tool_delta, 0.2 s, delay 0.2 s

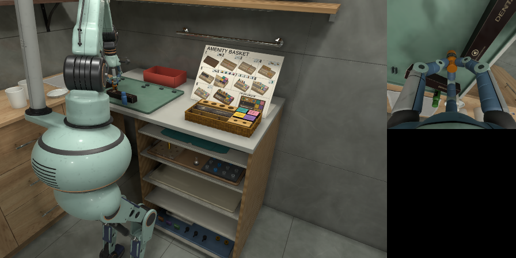R -425 491 1368, 0 100 0, -61 0 -79, 16, tips 0 -15 147, 14 8 147, -15 8 147. Base. Camera 1390, 1 50 87, 100 -2 0

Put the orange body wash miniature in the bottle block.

R510498489500500504485t500506497i493496496m508496496
